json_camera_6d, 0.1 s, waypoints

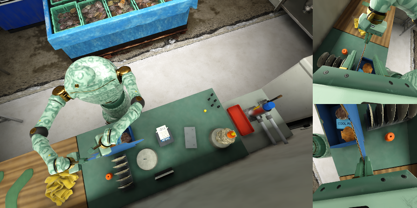R -463 370 960, 27 23 93, 34 89 -32, 2. L -350 277 856, -59 56 58, -47 -83 31, 50. Base. Camera 1225, -3 -35 -94
{"right": {"position": [-0.463, 0.370, 0.960], "rotation": [0.902, -0.402, -0.158, 0.338, 0.885, -0.319], "gripper": 0.002}, "left": {"position": [-0.350, 0.277, 0.856], "rotation": [-0.656, 0.092, -0.749, -0.471, -0.825, 0.312], "gripper": 0.050}, "base": [0.000, 0.000, 0.000]}

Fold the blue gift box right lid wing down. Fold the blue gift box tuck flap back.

{"right": {"position": [-0.464, 0.369, 0.960], "rotation": [0.904, -0.397, -0.156, 0.334, 0.887, -0.319], "gripper": 0.000}, "left": {"position": [-0.350, 0.277, 0.856], "rotation": [-0.659, 0.095, -0.746, -0.472, -0.825, 0.311], "gripper": 0.050}, "base": [0.000, 0.000, 0.000]}
